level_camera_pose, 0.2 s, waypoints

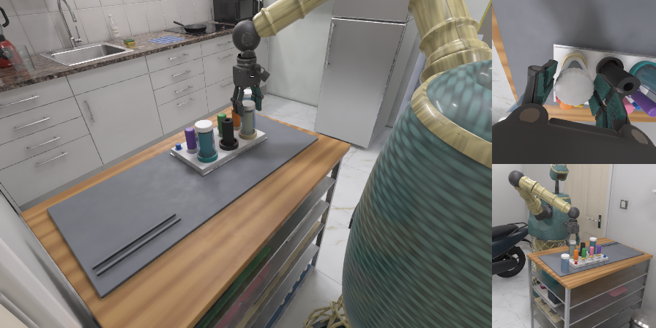R -2 397 871, 0 100 0, -81 0 -58, 66. Base. Camera 546, -1 60 80, 100 2 0
R499599468500600500419500442066 B500500500

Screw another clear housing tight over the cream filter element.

R499599468500600500453500412066
